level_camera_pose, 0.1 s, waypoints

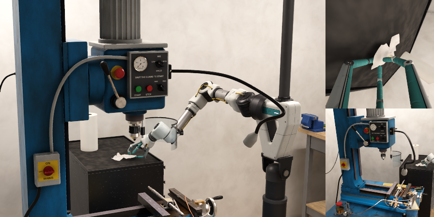R -176 860 2908, -59 64 48, -50 -77 41, 22, tips 0 -17 200, 15 8 200, -15 9 199. Base. Camera 1847, 0 19 98, 100 -1 0
R456715977441564548450423541022t500500500i500500500m500500500 B500500500

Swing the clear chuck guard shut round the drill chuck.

R461715973440564549451423540021i499500500
